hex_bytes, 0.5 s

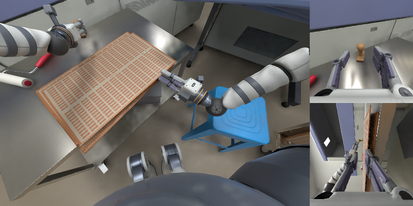R 43 354 276, -78 0 62, 0 100 0, 20. L -380 305 518, -25 31 92, 97 0 26, 65. Camera 970, 0 92 39, 100 0 0

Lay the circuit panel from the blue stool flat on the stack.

80E80D8E9800800800D558007FF80080080080075E
